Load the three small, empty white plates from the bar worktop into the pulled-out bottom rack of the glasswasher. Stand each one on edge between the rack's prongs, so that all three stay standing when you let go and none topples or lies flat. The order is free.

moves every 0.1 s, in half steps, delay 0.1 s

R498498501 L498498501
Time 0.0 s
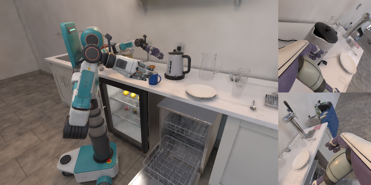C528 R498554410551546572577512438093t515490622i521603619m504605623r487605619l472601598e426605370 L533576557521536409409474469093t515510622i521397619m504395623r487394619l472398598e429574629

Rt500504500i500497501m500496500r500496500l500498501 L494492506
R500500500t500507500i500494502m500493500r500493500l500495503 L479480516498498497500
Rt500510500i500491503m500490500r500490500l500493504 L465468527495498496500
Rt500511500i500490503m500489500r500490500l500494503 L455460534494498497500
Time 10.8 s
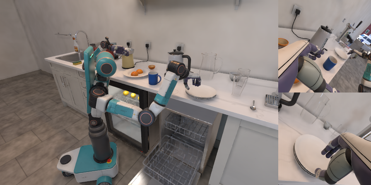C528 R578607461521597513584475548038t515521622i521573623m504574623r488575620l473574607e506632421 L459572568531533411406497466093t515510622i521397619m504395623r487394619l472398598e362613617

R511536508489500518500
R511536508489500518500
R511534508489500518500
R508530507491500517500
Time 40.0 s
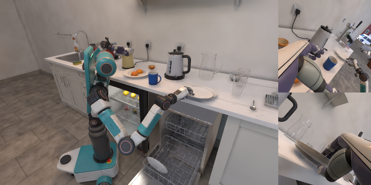C528 R574621459571557541550418528019t515530621i521565623m504564623r487565620l473567608e475669403 L459572568531533411406497466093t515510622i521397619m504395623r487394619l472398598e362613617

R505502504
hold
Ri500497500m500498500r500497500l500506500
Rt500504501i500493499m500495500r500494500l500503500
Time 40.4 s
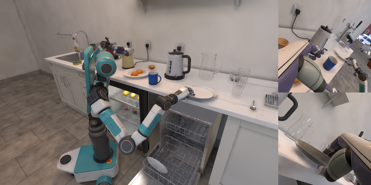C528 R574621460571557541550418528019t515530621i521564623m504564623r487565620l473568608e476669403 L459572568531533411406497466093t515510622i521397619m504395623r487394619l472398598e362613617

Rr500493500
Rt500504500i500495499m500495500r500493500
Rt500505500i500496499m500495500r500493499
Rt500505500i500496499m500495500r500498499
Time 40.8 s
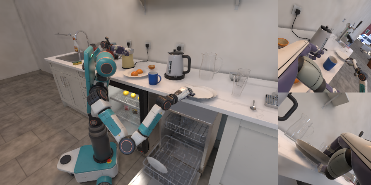C528 R574621460571557541550418528008t515535622i521558622m504558623r487558620l473570608e476669403 L459572568531533411406497466093t515510622i521397619m504395623r487394619l472398598e362613617

Rm500495500l500505500
Rt500505500i500502501m500495500
R499498498t500505500m501499500
R499488498t500505499
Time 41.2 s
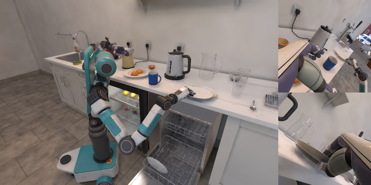C528 R574621460571557541550418528002t515539622i521557622m503555624r487558619l472574608e476669403 L459572568531533411406497466093t515510622i521397619m504395623r487394619l472398598e362613617

R499476498t502511495i500493498m501494497r501498499
R496458497t503523487i500486495m500490495r501497499l500499500
R494446497t505531481i499481493m501486493r501496499
R496436497i499483493m501488494l500498500
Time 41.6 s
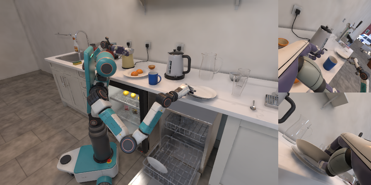C528 R574614459571557541550418528000t516542621i521556621m504554623r488556619l472574608e479665403 L459572568531533411406497466093t515510622i521397619m504395623r487394619l472398598e362613617

R497434499l500497500
R497434499r500498499l500497500e532468507
R497444499t503530482i496485494r500497499l500497500
R497466499r500496498l500497500
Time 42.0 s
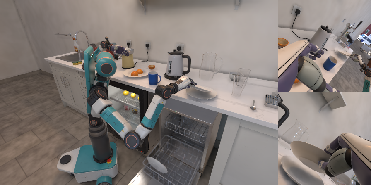C528 R574602459571558541550418528000t516541622i525554621m505553623r488556619l472571608e485659403 L459572568531533411406497466093t515510622i521397619m504395623r487394619l472398598e362613617

hold
R498496501
R500496500m500490495l500498500
R496494497
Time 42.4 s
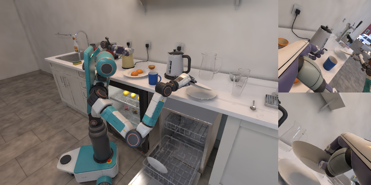C528 R574599459571558541551418528000t516541621i524554621m505553623r488556619l472568608e487656404 L459572568531533411406497466093t515510622i521397619m504395623r487394619l472398598e362613617

R487488485500498500500
R475480473497494502500i496485494l500498500
R465470458494492506500
R455462448493492508500
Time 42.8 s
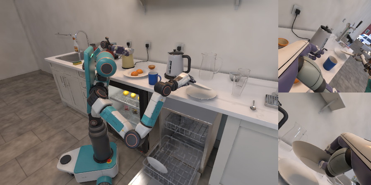C528 R570597455568560542551420531000t516541621i522555621m505553623r488555619l472566608e485654401 L459572568531533411406497466093t515510622i521397619m504395623r487394619l472398598e362613617

R447456438492490511500
R442454429491488512500
R437454425490486515500l501499500
R436460426488486516500
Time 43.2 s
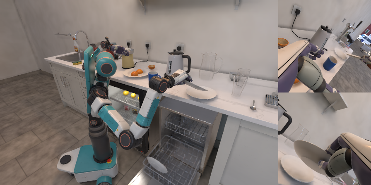C528 R558588441559569542556427540000t516542621i521555621m504553623r488555618l472566608e481644390 L459572568531533411406497466093t515510622i521397619m504395623r487394619l472398598e362613617

R441484436485484518500
R452516451480482522500
R467550470479484523500
R479574487476486523500
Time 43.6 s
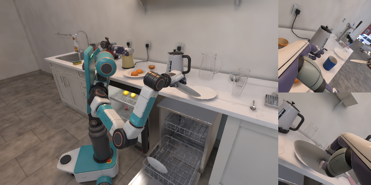C528 R545591428540583538560445558000t516542621i521555621m504553623r488555618l473565608e474634382 L459572568531533411406497466093t515510622i521397619m504395623r487394619l472398598e362613617

R486590496476486523500
R489596501476486523500
R491600505478486522500e491522500
R491602505479488519500
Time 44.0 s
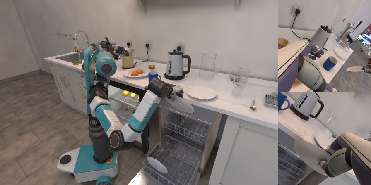C528 R542610427524593526561465571000t516542621i521555621m504553623r488555618l473565608e471636380 L459572568531533411406497466093t515510622i521397619m504395623r487394619l472398598e362613617

R492604507482490517500
R492602507485492513500
R495602507486492512500
R495604507488494511500
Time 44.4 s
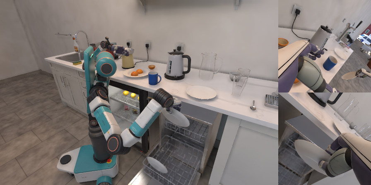C528 R540636428509599514558484580000t516542621i521555621m504553623r488555618l473565608e466644380 L459572568531533411406497466093t515510622i521397619m504395623r487394619l472398598e362613617

R495604507490494510500
R494602506489494509500
R495604507487496510500l500499500
R493604508487496510500t503529484
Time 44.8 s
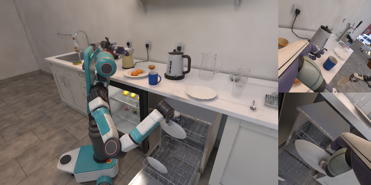C528 R539657429502600506556494582000t516542621i521555621m504553623r488555618l473565608e462650380 L459572568531533411406497466093t515510622i521397619m504395623r487394619l472398598e362613617

R493604508489494509500
R495604507491494508500
R498604508491496508500
R501602511492496507500
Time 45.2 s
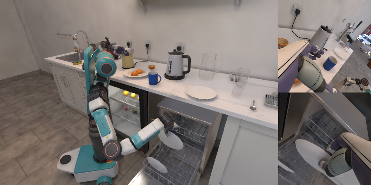C528 R538681431494600498553505585000t516542621i521555621m504553623r488555618l473564608e459656382 L459572568531533411406497466093t515510622i521397619m504395623r487394619l472398598e362613617

R502602512494496506500
R505602513495498503500
R506602515
R508598514
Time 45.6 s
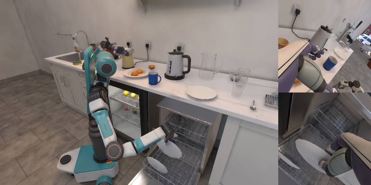C528 R539707434490599493551511585000t516542621i521555621m504553623r488555618l473564608e458666388 L459572568531533411406497466093t515510622i521397619m504395623r487394619l472398598e362613617

R510588513
R507576512
R505560509
R504544507
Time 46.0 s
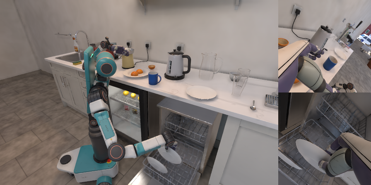C528 R541723436490599493551511585000t516542621i521555621m504553623r488554618l473564608e458671393 L459572568531533411406497466093t515510622i521397619m504395623r487394619l472398598e362613617

R505522504
R501504502
hold
hold
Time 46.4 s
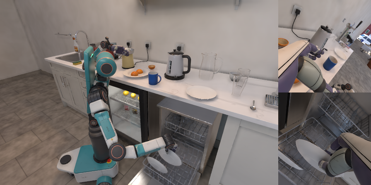C528 R541728437491599493551511585000t516542621i521555621m504553623r488554618l473564608e459674395 L459572568531533411406497466093t515510622i521397619m504395623r487394619l472398598e362613617

hold
hold
hold
R500494500
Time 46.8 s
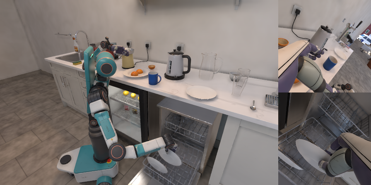C528 R541728437491599493551511585000t516542621i521555621m504553623r488554618l473564608e459674395 L459572568531533411406497466093t515510622i521397619m504395623r487394619l472398598e362613617

hold
R500496500
hold
hold
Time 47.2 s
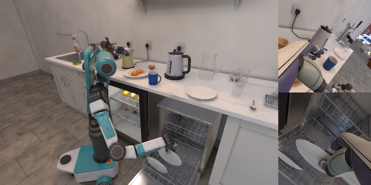C528 R541728437491599493551511585000t516542621i521555621m504553623r488554618l473564608e459674395 L459572568531533411406497466093t515510622i521397619m504395623r487394619l472398598e362613617

R501516502501500502500t502528484r501497499l500499500
R504538503502502503500
R505554504505502504500
R507562505504502503500
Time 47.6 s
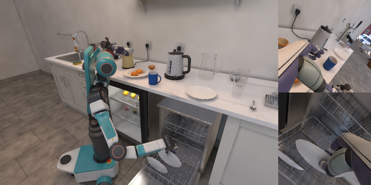C528 R542734437489599494551511585000t515542621i521555621m504553623r488554618l473563608e459675397 L459572568531533411406497466093t515510622i521397619m504395623r487394619l472398598e362613617

R506564506503502501500
R507560508
R507556508500500500500
R507556508
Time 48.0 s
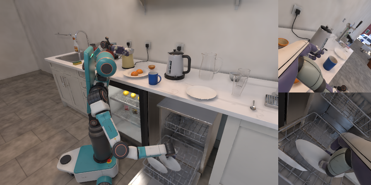C528 R543748439487599496552510585000t515542621i521555621m504553623r489554618l473563608e462679404 L459572568531533411406497466093t515510622i521397619m504395623r487394619l472398598e362613617

R505550509
R504542507
R503532505
R502524503
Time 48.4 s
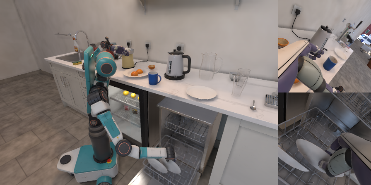C528 R544759440487599496552510585000t515542621i521555621m504553623r489554618l473563608e465682411 L459572568531533411406497466093t515510622i521397619m504395623r487394619l472398598e362613617

R504520503
R503520505
R502520503
R501516502
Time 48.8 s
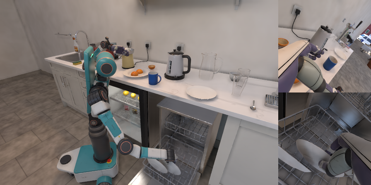C528 R545765441487599496552510585000t515542621i521555621m504553623r489554618l473563608e467683415 L459572568531533411406497466093t515510622i521397619m504395623r487394619l472398598e362613617

R501508502
hold
hold
R500498500t502521489i500488495m500492496r500498499l500499500
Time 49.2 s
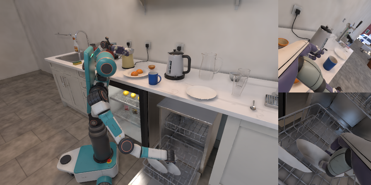C528 R545767441487599496552510585000t515542621i521555621m504553623r489554618l473563608e468684416 L459572568531533411406497466093t515510622i521397619m504395623r487394619l472398598e362613617

Rt500508497i500496499m500497499r500499500
Rt500499500i499500500m500501500r500501500l500501500
Ri499500500
Rt500499500r500501500l500502500
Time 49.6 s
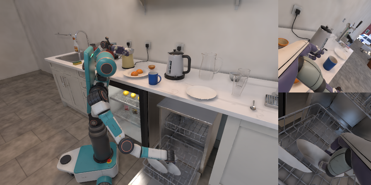C528 R545767441487599496552510585000t515540622i521557622m504554624r488555618l473563608e468684417 L459572568531533411406497466093t515510622i521397619m504395623r487394619l472398598e362613617

Ri500501500m500500499r500501500l500502500
Rt500498499i500503500m500502499r500503500l500504500
Rt500494499i500507501m500508500r500508500l500507500
Rt500490499i500508501m500510499r500509501l500508500
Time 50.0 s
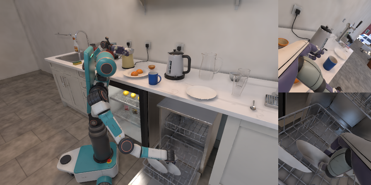C528 R545767441487599496552510585007t515537621i520560622m504558623r488558618l473567608e468684416 L459572568531533411406497466093t515510622i521397619m504395623r487394619l472398598e362613617

Rt500492500i500505501m500507500r499508501l500505500
Rt500496501r499504501
Rt500500501r499501500l500499500
R499498498r500499500l500498500
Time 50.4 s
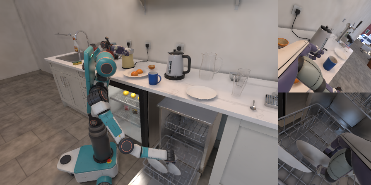C528 R545767441487599496552510585020t515530622i520565623m504565623r488566619l473572608e468684416 L459572568531533411406497466093t515510622i521397619m504395623r487394619l472398598e362613617

R498484497r500499500l500498500
R497466495l500497500
R496448493i501500500l500497500
R492436491l500497500
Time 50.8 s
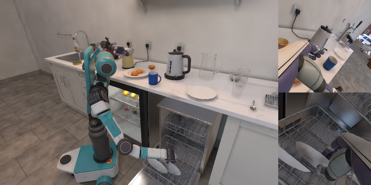C528 R545762441488599496552510585019t515531622i520565623m504565623r488565619l472569608e467683414 L459572568531533411406497466093t515510622i521397619m504395623r487394619l472398598e362613617

R491418489
R489406488503502501500t500498500i500502500m500502500r500502500l500501500
R493398488503504498500t500495500i500505500m500505500r500506500l500505500
R495396487505504497500t500491500i500508500m500509500r500509500l500508500
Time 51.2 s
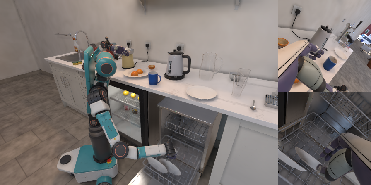C528 R543743438488599497553509584021t515530622i521566623m504566623r487566619l472568608e461680404 L459572568531533411406497466093t515510622i521397619m504395623r487394619l472398598e362613617

R499392489506506494500t500492500i500507500l500507500
R501392493507508492500
R503392494510508490500l500502500
R506392494512510489500
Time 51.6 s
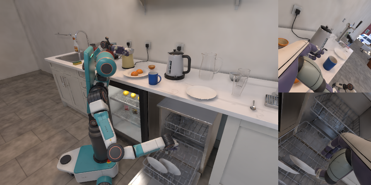C528 R543720436494600501557502582037t515522622i521573623m504574623r487574619l472576608e457673394 L459572568531533411406497466093t515510622i521397619m504395623r487394619l472398598e362613617

R507392496512512489500
R505392497511512487500
R506392494511510487500
R506392494511510487500
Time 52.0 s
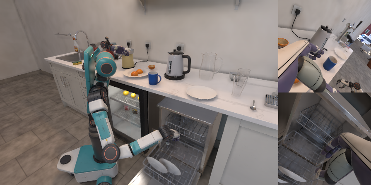C528 R545693435506599511564488576038t515521622i521574623m504574623r487574619l472576607e454666386 L459572568531533411406497466093t515510622i521397619m504395623r487394619l472398598e362613617

R507394496511512487500
R507394496511512487500
R507392496512512489500
R507392496512512489500
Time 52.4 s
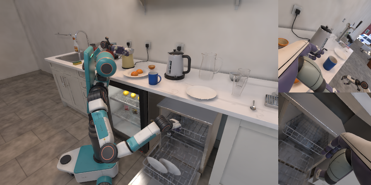C528 R547672435515597517569477569038t515521622i521574623m504574623r487574619l472576607e453662383 L459572568531533411406497466093t515510622i521397619m504395623r487394619l472398598e362613617

R511394499509510488500e520480495
R513394502508510489500
R516394505507512492500
R519394505507512492500
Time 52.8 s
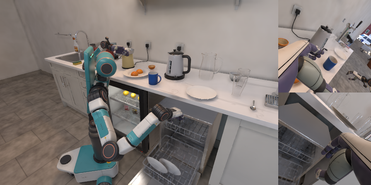C528 R549649435525594522572467561038t515521622i521574623m504574623r487574619l472576607e458657381 L459572568531533411406497466093t515510622i521397619m504395623r487394619l472398598e362613617

R522394506505512493500
R523396508504512495500
R525394511504512495500
R527396515504514495500
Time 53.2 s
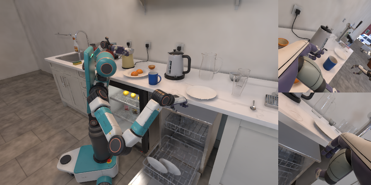C528 R555623437532592523576461552038t515521622i521574623m504574623r487574619l472576607e472644383 L458572568531533411406497466093t515510622i521397619m504395623r487394619l472398598e362613617

R534404524503512496500
R544416537501510497500
R555444557498508501500
R557470569497504504500
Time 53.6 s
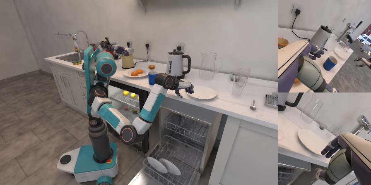C528 R565606445533592520580461546038t515521622i521574623m504574623r487574619l472576607e488634393 L458572568531533411406497466093t515510622i521397619m504395623r487394619l472398598e362613617

R552490567496502505500
R544500558496500505500
R534502545
R525502532498500501500
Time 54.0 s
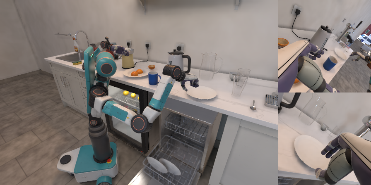C528 R574605457530594518581465546038t515521622i521574623m504574623r487574619l472576607e497630403 L459572568531533411406497466093t515510622i521397619m504395623r487394619l472398598e362613617

R514500517
hold
hold
hold
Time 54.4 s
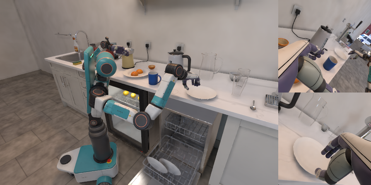C528 R577605460530594517582466547038t515521622i521574623m504574623r487574619l472576607e500629407 L459572568531533411406497466093t515510622i521397619m504395623r487394619l472398598e362613617

hold
R501510502497500506500t500501500m500499500r500499500l500499500
R506520506494500510500
R509528509492500514500
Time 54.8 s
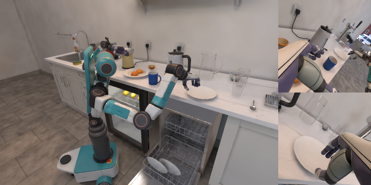C528 R577607460527595516583469547037t515521622i521574623m504574623r487574619l472576607e500629407 L458572568531533411406497466093t515510622i521397619m504395623r487394619l472398598e362613617

R512532509489500518500
R512534509490500519500
R510534510489500518500
R509532509489500518500
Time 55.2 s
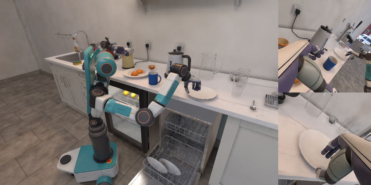C528 R579615462513599508586485549036t515522622i521574623m504573623r487573619l472575607e503626413 L459572568531533411406497466093t515510622i521397619m504395623r487394619l472398598e362613617

R509528509490500515500
R508526507494500510500
R505522504497500506500
R501520502497500504500
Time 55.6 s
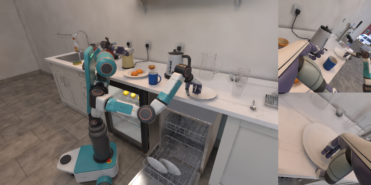C528 R581621463504600503587495550036t515522622i521574623m504573623r487573619l472575607e505626416 L459572568531533411406497466093t515510622i521397619m504395623r487394619l472398598e362613617

R501518502
R500518500
R496516497
R489510492
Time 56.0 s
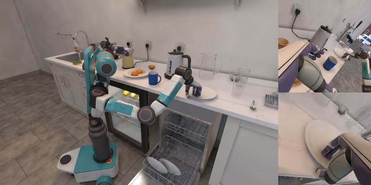C528 R581624464504600503587495550037t515522622i521574623m504574623r487573619l472575607e504628416 L458572568531533411406497466093t515510622i521397619m504395623r487394619l472398598e362613617

R479510487
R469510481500500500500
R459510475502500499500i500498500m500496500
R455508473502500499500
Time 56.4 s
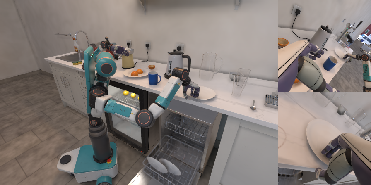C528 R576624461506600503586493550039t515522622i521575623m504576623r487573619l472575607e502630412 L458572568531533411406497466093t515510622i521397619m504395623r487394619l472398598e362613617

R456508474i500497500m500495499
R462508478501500502500i500497500
R470506483503500501500m500496499
R482506487
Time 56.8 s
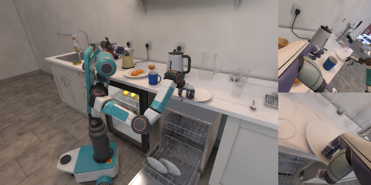C528 R567624456508600505586490549036t515522622i521573623m504573622r487573619l472575607e496634403 L458572568531533411406497466093t515510622i521397619m504395623r487394619l472398598e362613617

R493506495499500503500i499498500m500497500
hold
hold
R499504498505500493500t500502500i500497500m500500501r500498500l500495500
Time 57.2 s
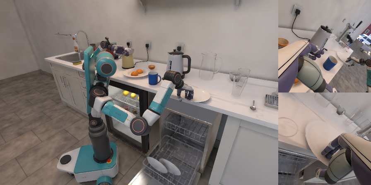C528 R566624455508600505586490549035t515522622i520572623m504572622r487573619l472575607e495634402 L458572568531533411406497466093t515510622i521397619m504395623r487394619l472398598e362613617

R499502498509500483500t500505500i501498500m500501501r500495500l500492500
R499500498513500479500l500492500
R500498500516500475500t500505500m500501500r500495500l500494500
R500500500517500472500t500504500r500495500
